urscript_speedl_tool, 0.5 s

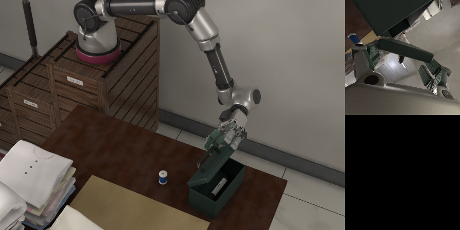R 192 1270 1165, -45 11 -89, 55 -74 -38, 99. Camera 1419, 2 70 72, 100 -3 0

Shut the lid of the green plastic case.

speedl(in_tool([0.036, 0.014, 0.007, 0.12, 0.00, -0.67]), a=5)
rq_move(48)
